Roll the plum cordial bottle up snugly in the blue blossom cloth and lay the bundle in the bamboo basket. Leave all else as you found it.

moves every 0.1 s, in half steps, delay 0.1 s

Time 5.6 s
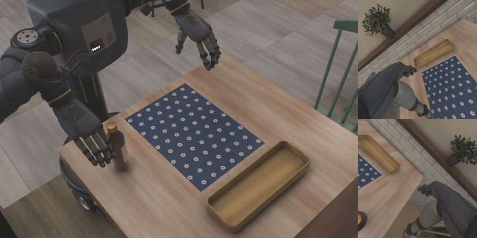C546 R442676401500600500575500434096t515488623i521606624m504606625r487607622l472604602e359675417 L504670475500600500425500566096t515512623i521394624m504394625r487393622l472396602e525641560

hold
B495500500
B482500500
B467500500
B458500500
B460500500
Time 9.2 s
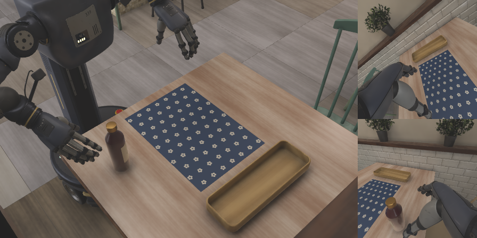C546 R430693420552578533562491422096t515488623i521606624m504606625r487607622l472604602e323697442 L489670488500600500425500566096t515512623i521394624m504394625r487393622l472396602e510641573

R501538510522506473500
R503538510522508473500
R503538510522508473500
R503538510520508472500
R503538510520508471500
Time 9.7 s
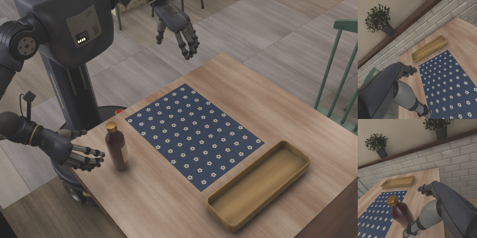C546 R431702423573553543555492417096t515488623i521606624m504606625r487607622l472604602e322718455 L489670488500600500425500566096t515512623i521394624m504394625r487393622l472396602e510641573

R503538510522508471500
R504538513522506471500
R504536513522506471500
R504538513522508473500
R505538511520508472500
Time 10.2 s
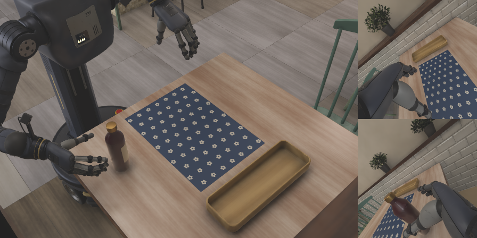C546 R433711426587522545547496412096t515488623i521606624m504606625r487607622l472604602e325736473 L489670488500600500425500566096t515512623i521394624m504394625r487393622l472396602e510641573

R505534511518506474500
R505526509515506480500
R503516505510504489500
hold
R500500502
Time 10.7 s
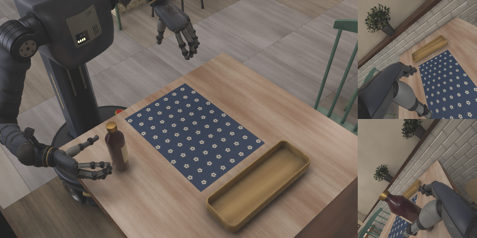C546 R434717428591500542542500409096t515488623i521606624m504606625r487607622l472604602e331745487 L489670488500600500425500566096t515512623i521394624m504394625r487393622l472396602e510641573

hold
R506500503t500505501i500496501m500495500r500495500l500497502 Lt500495501i500504501m500505500r500505500l500503502
R525506512t500512501i500488501m500488500r500488500l500491505 Lt500489501i500512501m500512500r500512500l500509505
R546510520i500488501m500488500r500488500 Lt500489501i500512501m500512500r500512500
R553512526t500513500i500488500m500488500r500488500l501491504e533514507 Lt500487500i500512500m500512500r500512500l501509504
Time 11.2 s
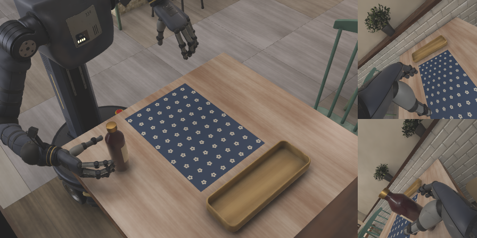C546 R437718430591500542542500409087t515496624i521597626m504598625r488598622l472599605e332746487 L489670488500600500425500566087t515504624i521403626m504402625r488401622l472401605e510641573

R549512523t500512500i500489500m500488500r500488500l501490503 Lt500494500i500502500m500502500r500506500l501506502
R528508514t500513500i500489500m500488500r500488500l501490502 Lt500490500i500504500m500503500r500506500l500506502
Rt500514500i500489500m500488500r500488500l500488501 Lt500496500i500503500m500504500l500505501
Rt500512500i500489500m500488500r500488500l500488500 Lt500497500r500504500l500503501
Rt500510500i500488500m500488500r500488500l500488500 Li500504500m500505500
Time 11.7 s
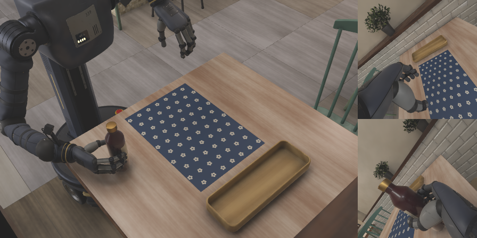C546 R446720434591500542542500409051t515515624i521580626m504580625r488581622l473582609e338748488 L489670488500600500425500566066t515492624i521412626m504411625r488412622l472412609e510641573

Rt500505499i500498499m500499499r500499500l500497500 Lt500489500i500505500m500502500
Rt501520497i500495499m500499499r500498499 Lt501479498i500510500m500504500
Rt502534492i500490498m500497498r500496499l500502500 Lt500496500i500502500m500502500
Rt502534491i499486497m500494498r500496499l500499500 Lt500509500i500497500m500501500
Rt502534491i499482497m500490498 Lt499514501m500499500
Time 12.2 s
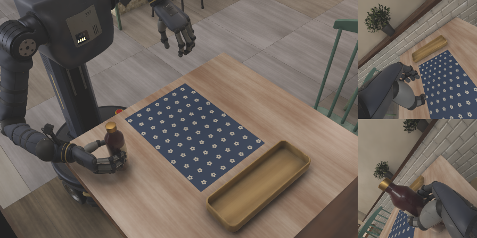C546 R445720434591500542542500409047t516516624i521578625m504578625r487578622l473578609e337748488 L489670488500600500425500566048t516480624i521419626m504416625r488414622l473412609e510641573

Rm500489498
Rt501533491r501495499
R500496500
R502478500497498506500t501534490i500482496
R506458503490498515500
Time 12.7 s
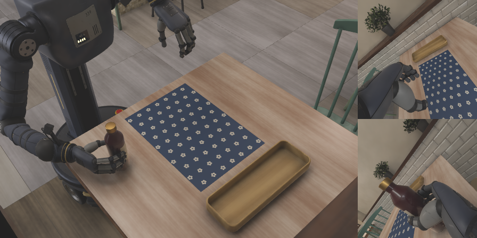C546 R446719434591501542542500409046t516516624i520577625m503578625r487578621l472578609e337748488 L489670488500600500425500566062t515491625i521415626m504415625r488414622l473412609e510641573

R521456509483498522500
R537464513480496528500 L501502504
R546478517478496529500 L506516513500502500500
R550486519478496529500 L513534526500506500500
R552490521478496529500e555488451 L522554541500510500500
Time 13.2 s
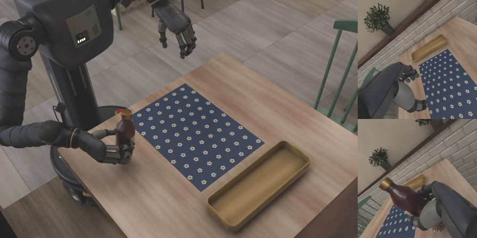C546 R454712437586529542546495411046t515516624i521577625m503577625r487578621l472578609e340743474 L490673490500600500425500567062t515491625i521415626m504415625r488414622l473412609e511642574

R552490521476498531500 L529568553500512500500
R554492522477498531500 L530578557500512500500
R554494520478496529500 L530578557500514500500
R552496519478496529500 L530578557500514500500
R554498522477496531500e580472465 L530578557500514500500e506548586
